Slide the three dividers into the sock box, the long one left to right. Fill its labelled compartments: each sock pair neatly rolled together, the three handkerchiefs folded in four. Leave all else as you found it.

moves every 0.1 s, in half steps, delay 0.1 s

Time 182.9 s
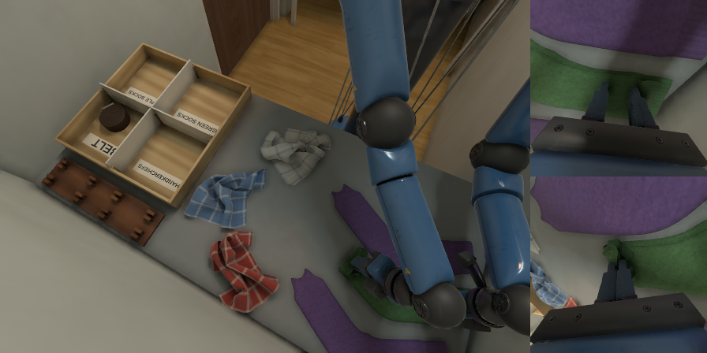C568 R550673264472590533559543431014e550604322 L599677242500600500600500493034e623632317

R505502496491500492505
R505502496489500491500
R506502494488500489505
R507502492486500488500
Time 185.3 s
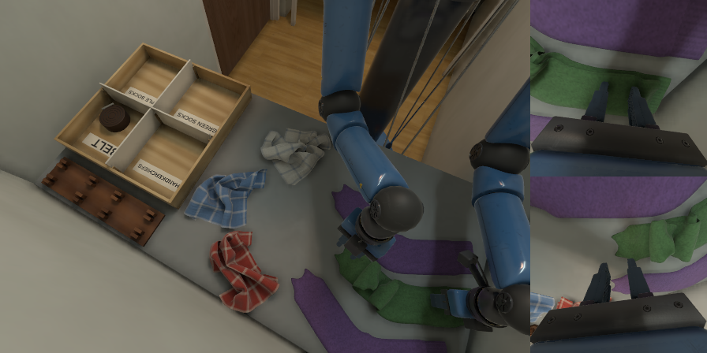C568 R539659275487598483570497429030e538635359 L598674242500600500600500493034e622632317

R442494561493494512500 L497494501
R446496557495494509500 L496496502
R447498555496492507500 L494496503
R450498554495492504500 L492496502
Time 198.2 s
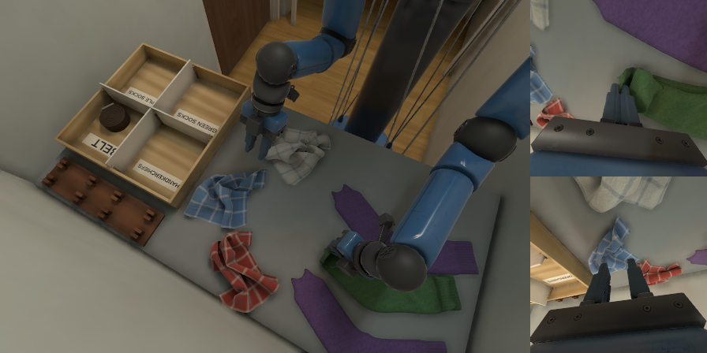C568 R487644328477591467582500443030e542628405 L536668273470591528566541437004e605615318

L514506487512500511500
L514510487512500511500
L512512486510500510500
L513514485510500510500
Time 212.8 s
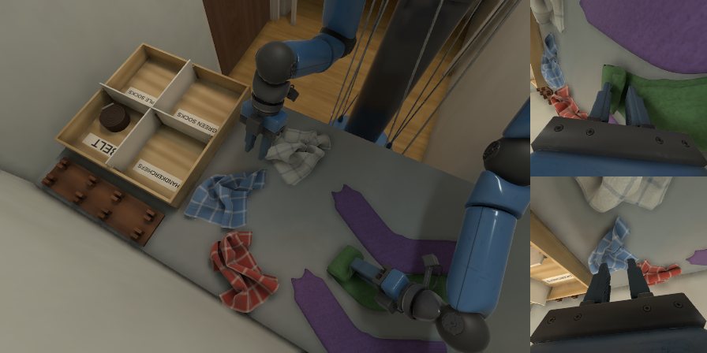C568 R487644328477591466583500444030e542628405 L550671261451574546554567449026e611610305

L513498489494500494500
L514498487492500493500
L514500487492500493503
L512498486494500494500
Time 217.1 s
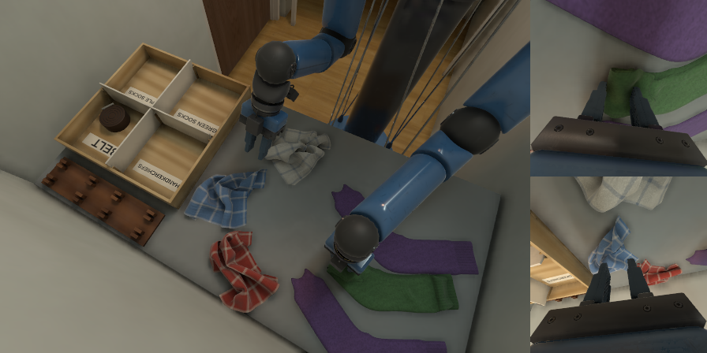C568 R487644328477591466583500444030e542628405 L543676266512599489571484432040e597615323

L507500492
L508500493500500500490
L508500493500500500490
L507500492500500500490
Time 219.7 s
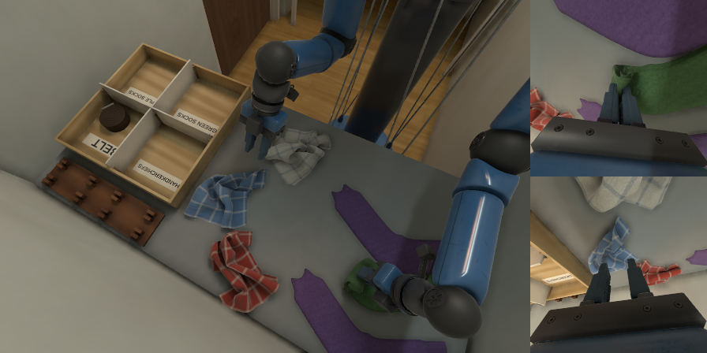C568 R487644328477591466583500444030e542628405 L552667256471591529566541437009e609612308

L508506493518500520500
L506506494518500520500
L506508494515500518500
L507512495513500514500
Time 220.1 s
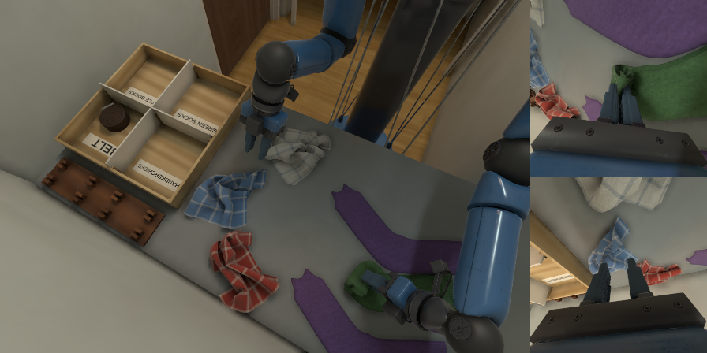C568 R487644328477591466583500444030e542628405 L554669255458581541558559444009e611608302

L506516494513500514500
L505516496512500511500
L501508498508500507500
hold
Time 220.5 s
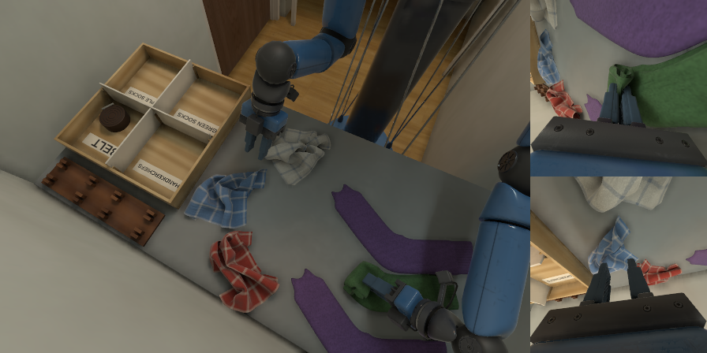C568 R487644328477591466583500444030e542628405 L555672254451573548553569450009e612603296

L500500500
hold
hold
hold
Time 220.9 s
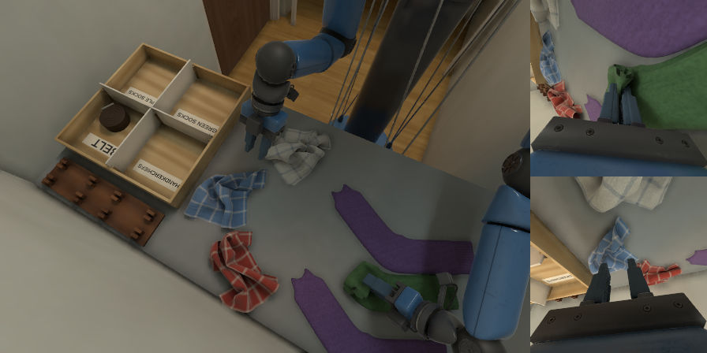C568 R487644328477591466583500444030e542628405 L555672254450572548552569450009e612603295

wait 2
L502500501500498500510
L503498499499498502511
L504498498
L504498498500500500515
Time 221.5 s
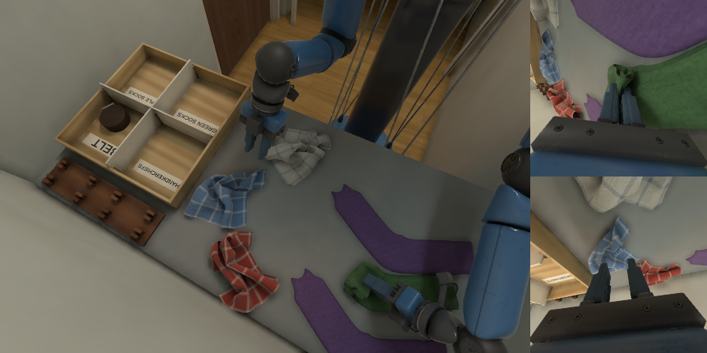C568 R487644328477591466583500444030e542628405 L555672253449572547552569450009e612604296

L505498496
L506498494500500500504
L506496494
L508496493
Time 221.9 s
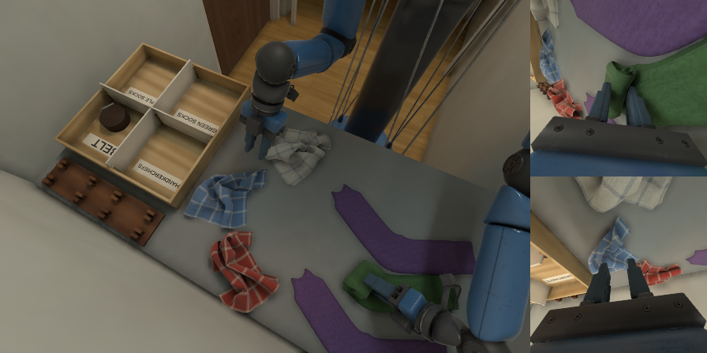C568 R487644328477591466583500444030e542628405 L556672252450572547552569450028e613603295

L510496490498500499500
L511496488498500496503
L514496487496500495500
L515498486496500495500
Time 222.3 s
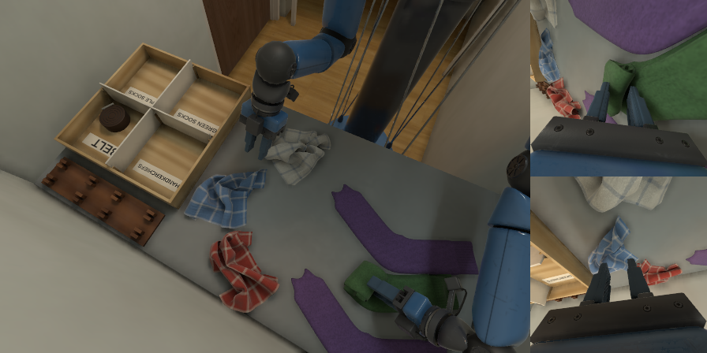C568 R487644328477591466583500444030e542628405 L559671250451574546553568449031e613603294

L514498487496500495500
L510494490496500495504
L508492493492500491500
L507486492486500488500
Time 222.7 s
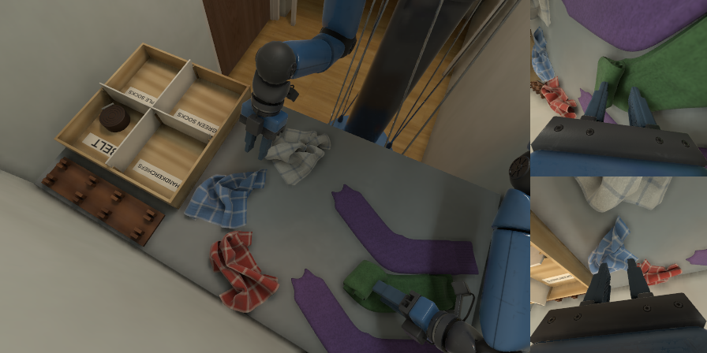C568 R487644328477591466583500444030e542628405 L562670247454577544556564447035e614604295

L506480497486500485500
L506474497486500485505
L505470496486500485500
L502468497486500485500
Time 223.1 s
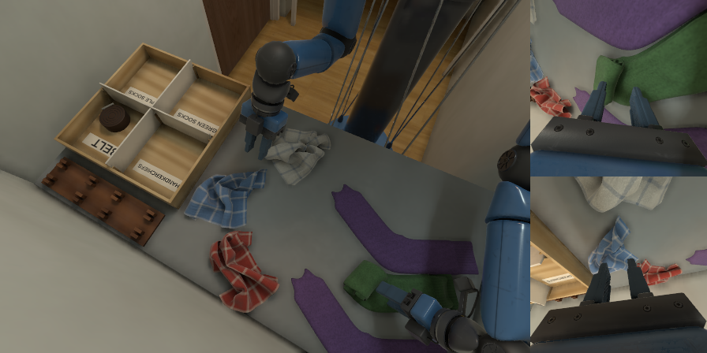C568 R487644328477591466583500444030e542628405 L563665246463586534563550441040e613608301

L501480498
hold
hold
hold
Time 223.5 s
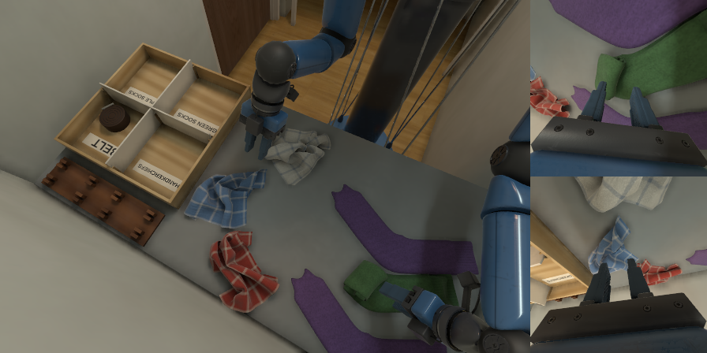C568 R487644328477591466583500444030e542628405 L563662246468590530565544438040e613609302

L500498500
L494500506496500495500
L481502517487502486500
L472504525482502480500
L469504526482500480500
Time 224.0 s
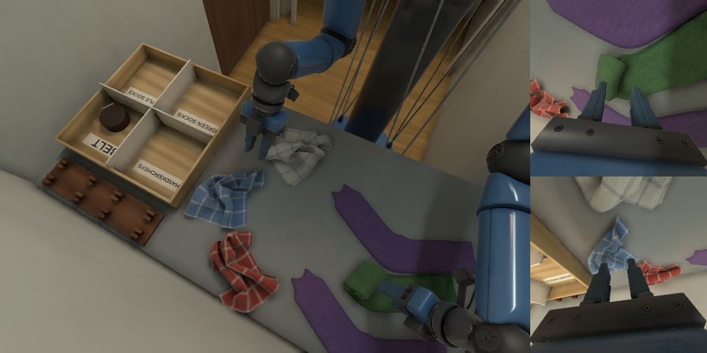C568 R487644328477591466583500444030e542628405 L561662248474593525567536435040e610611307

L473504523482500480500
L475506520482502480500
L478506517481502482503
L481508517481500482500
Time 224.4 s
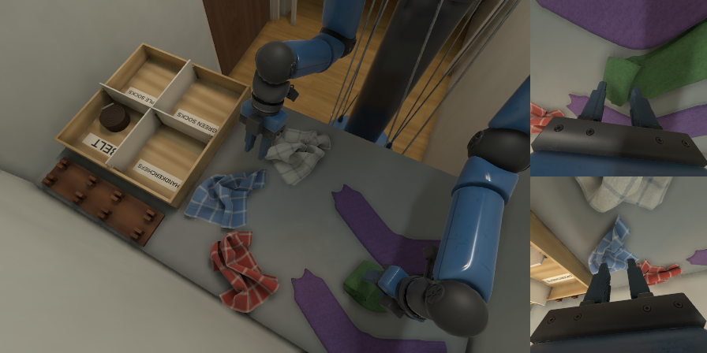C568 R487644328477591466583500444030e542628405 L554663253489599511571516431040e605613313

L485508514482500480500
L487506511482502480500
L491508508482502480500
L495508504482500480500
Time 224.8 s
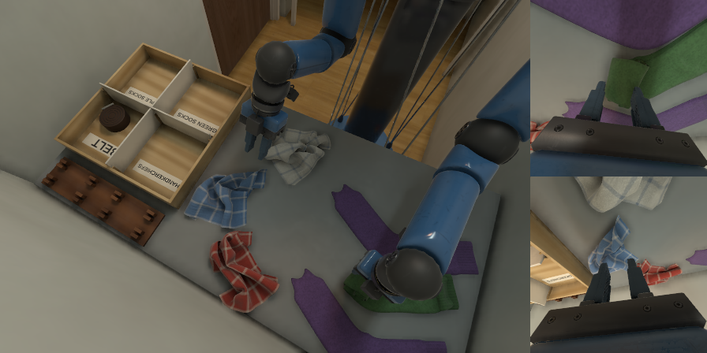C568 R487644328477591466583500444030e542628405 L551665256504600496571495430043e601614318

L499510502484500484500
L499514502492500491500
L498520503496500495500
L499524502498500496500
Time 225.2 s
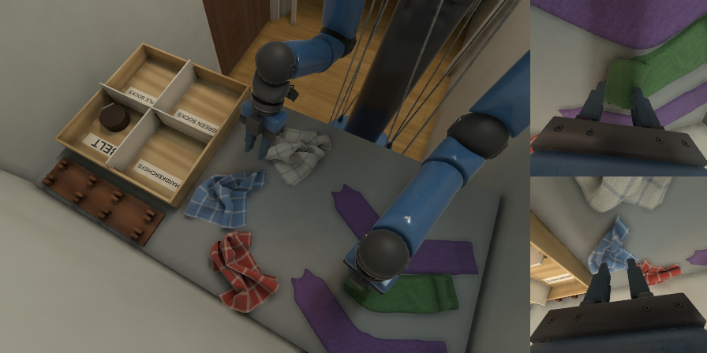C568 R487644328477591466583500444030e542628405 L551668256514598487570481431043e599614320

L500528500498500496500
L500528500497500498500
L499522502497500498500
L499512502
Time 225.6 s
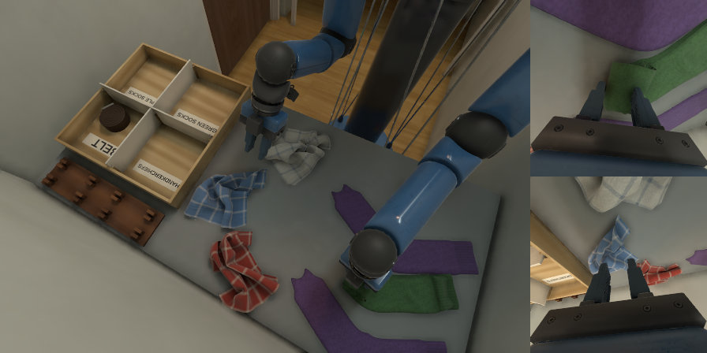C568 R487644328477591466583500444030e542628405 L551674256516597485570478432043e599614321

hold
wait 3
L502502501500500500493
L503502499
L505500496500500500486
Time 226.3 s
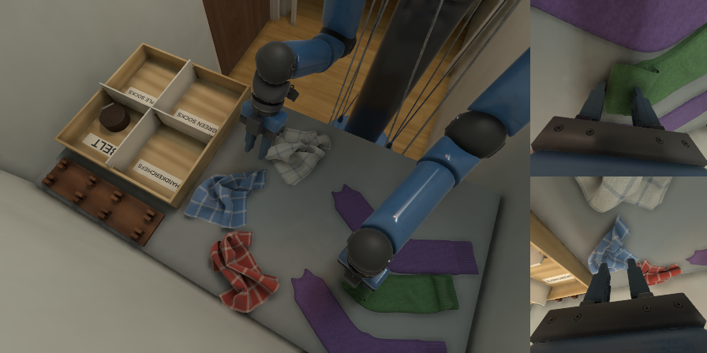C568 R487644328477591466583500444030e542628405 L551675256517597484569477432043e599614321

L506498494
L506498494502500501490
L506500494502500501490
L506502494500500500490
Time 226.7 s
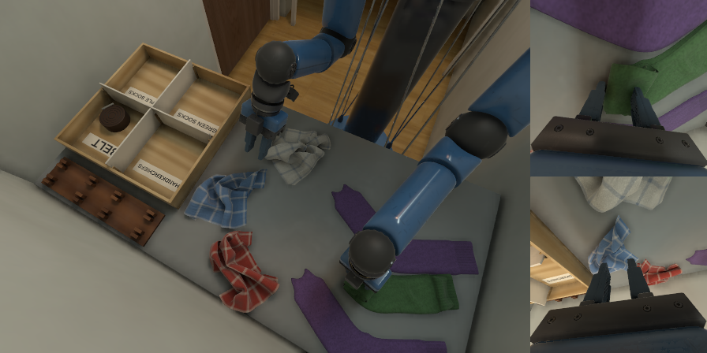C568 R487644328477591466583500444030e542628405 L552675255517597484569477432043e599614320

L506502494
L506502494500500500490
L507502492500500500490
L508500493500500500490
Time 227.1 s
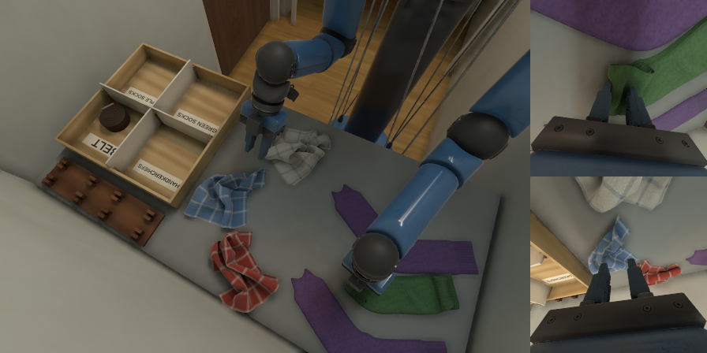C568 R487644328477591466583500444030e542628405 L553675254517597484569477432024e600614319

L507500495500500500490
L504502498500500500493
L501504498500500500493
hold
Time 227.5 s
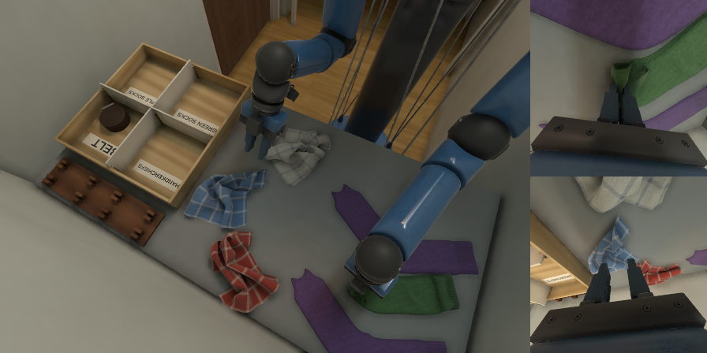C568 R487644328477591466583500444030e542628405 L554675253517597484569477432008e600614319

hold
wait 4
L496494502504498505500
L493486505508496509500
L490482506508494509500
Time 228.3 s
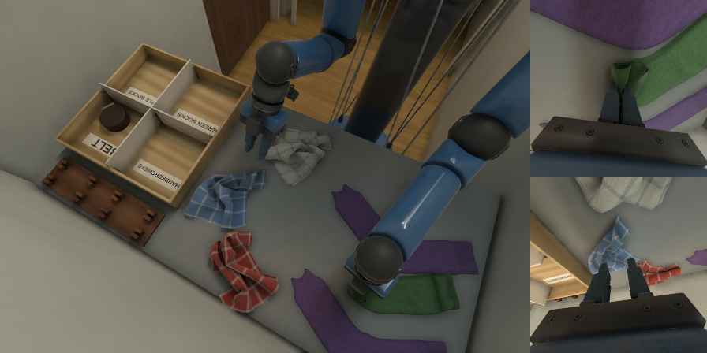C568 R487644328477591466583500444030e542628405 L553673253515598486571480432008e600614319

L488482505508492509500
L487482506511490513500
L485482505512486516500
L484484504513484517500
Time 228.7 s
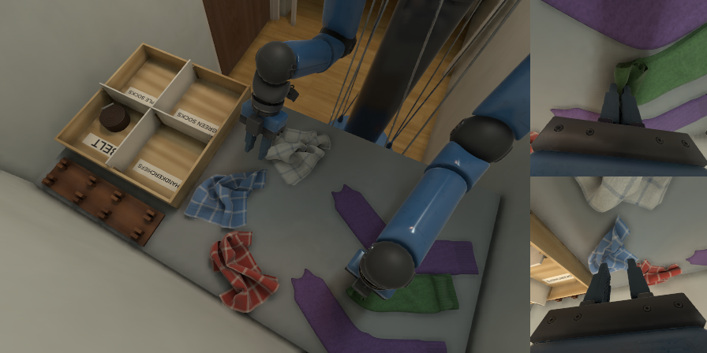C568 R487644328477591466583500444030e542628405 L551670255507600494576491436008e601613317

L484486504513486517500
L484488504512486519500
L484488504512486516500
L490492501508490509500
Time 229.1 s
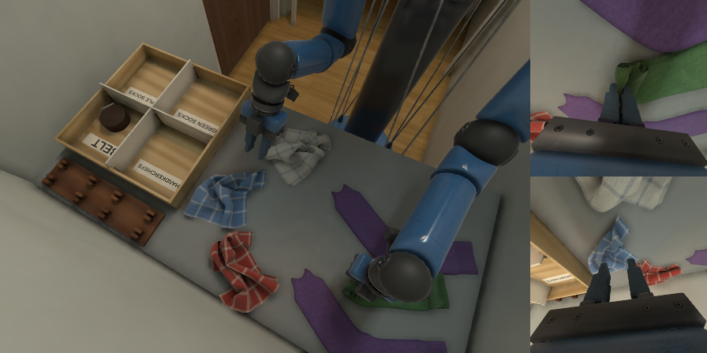C568 R487644328477591466583500444030e542628405 L547667255494600504583507445008e602613315

hold
hold
hold
L506496497504494509500
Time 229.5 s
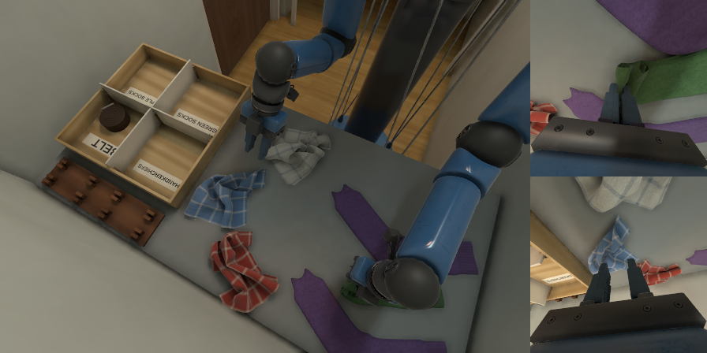C568 R487644328477591466583500444030e542628405 L546666255491599506585511448008e602612314

L513492494506486517500
L516492493508482518500
L518494492510482519500
L518496492510480519500
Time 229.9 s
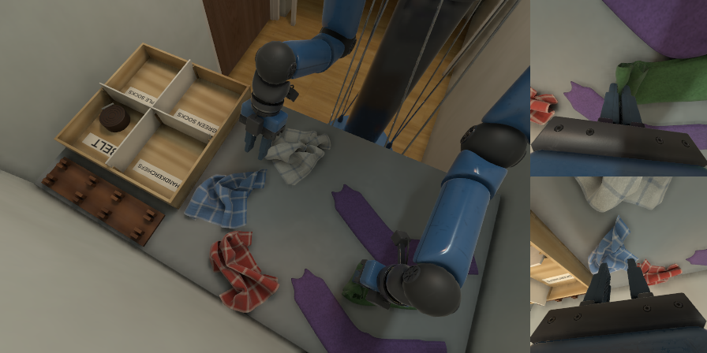C568 R487644328477591466583500444030e542628405 L549665254479597509588523458008e608615314

L518498492510482519500
L521498491507482520500
L523500492506482522500
L525504493506482522500
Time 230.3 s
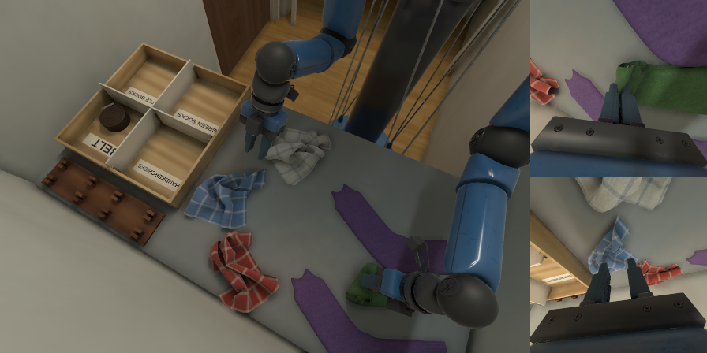C568 R487644328477591466583500444030e542628405 L553665252463592511588539472008e614618316

L526506494506482522500
L525508493505482524500
L522508494504482521500
L521512496503486518500
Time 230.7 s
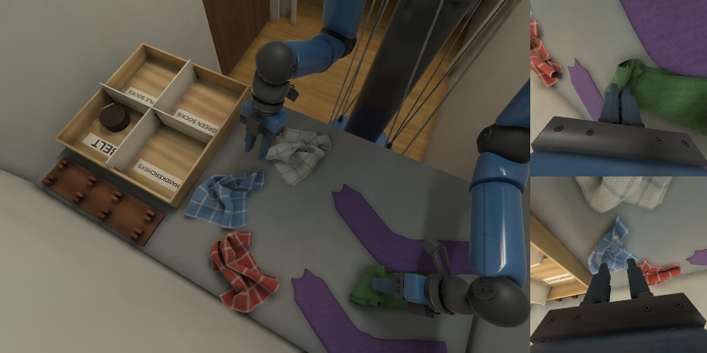C568 R487644328477591466583500444030e542628405 L559666251446584508583555486008e621621320

L520514498501490514500
L517518498500494512500
L514518496501494510500
L508512498
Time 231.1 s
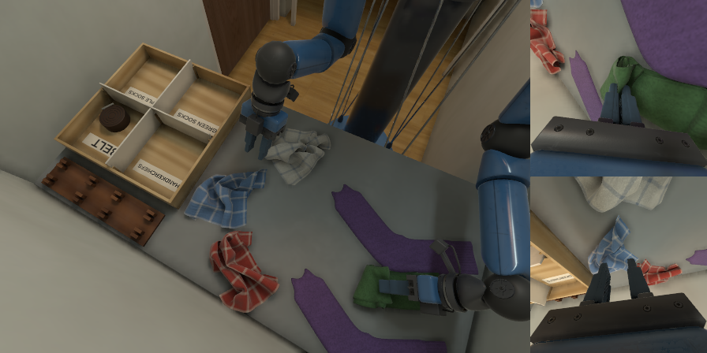C568 R487644328477591466583500444030e542628405 L563669250437578505577563492008e625623323

hold
L500500500500500500500
hold
L500500500500500500505
L502500501
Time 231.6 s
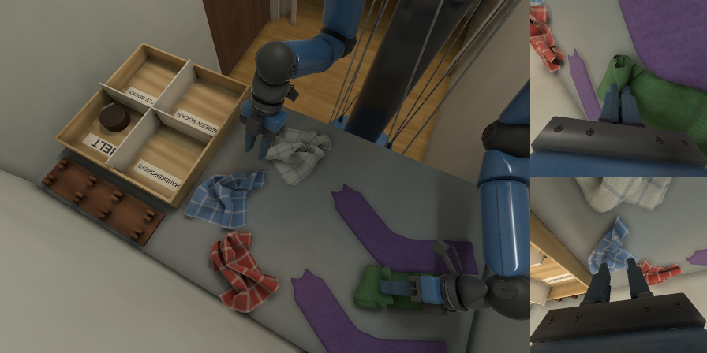C568 R487644328477591466583500444030e542628405 L563670250436577505576564494008e625623323

L502502501500500500513
L504502500
L504502500502500501503
L505500499
